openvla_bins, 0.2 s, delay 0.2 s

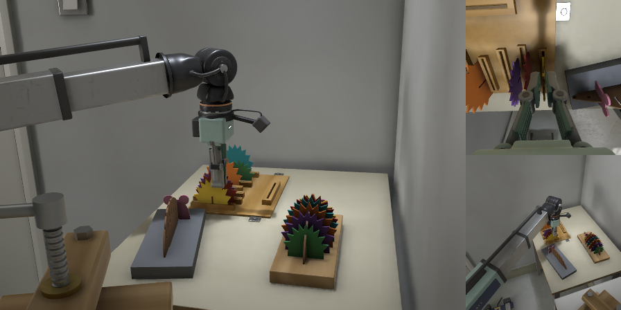R -28 49 1003, 3 96 29, -26 28 -92, 8. Base. Camera 401, -3 -96 -28

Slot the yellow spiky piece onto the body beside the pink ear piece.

128 128 128 128 128 128 0 128 128 128
